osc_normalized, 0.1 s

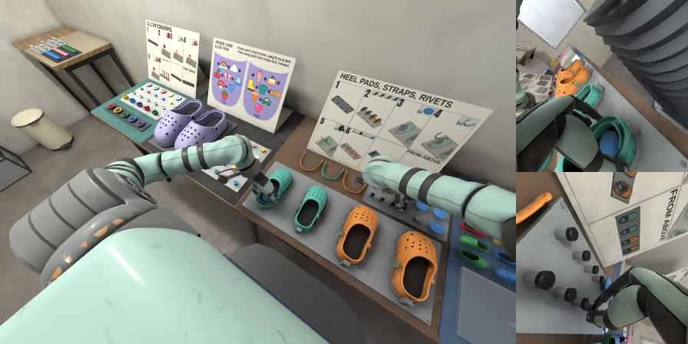R 540 -192 19, -30 -54 -79, 87 -49 0, 2, tips 13 29 105, 13 51 106, 5 37 63. L 311 198 42, 2 -1 -100, -2 100 -1, 44, tips 13 -1 104, 13 -77 105, 5 -38 53. Base. Camera 94 44 594, 43 35 -83, 57 -82 -4

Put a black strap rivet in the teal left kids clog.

[0.000, 0.000, 0.000, 0.000, 0.000, 0.000, 1.00, 0.000, 0.028, -0.005, 0.000, 0.001, -0.010, 0.000, 0.000, -0.007, 0.000, 0.000, 0.000, 0.000, 0.000, 0.000, -0.20, 0.000, 0.017, 0.000, 0.000, -0.018, 0.000, 0.000, 0.000, 0.000, 0.000, 0.000, 0.000]
